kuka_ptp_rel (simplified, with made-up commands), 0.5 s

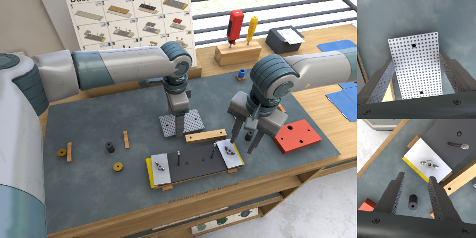R joints 70 39 -85 132 -106 95 -35, 432 -147 79, 0 0 -100, 81 59 0, 46. L joints 82 17 -101 93 82 -78 -12, 591 17 39, 0 0 -100, 100 0 0, 87. Torso joints 762. Base. Camera 161 124 632, 59 -16 -79, -26 -96 0

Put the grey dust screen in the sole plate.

R: PTP_REL {A1 2.59, A2 -4.26, A3 -3.64, A4 -1.56, A5 0.40, A6 -1.91, A7 -37.16}
L: GRIP(75.6)
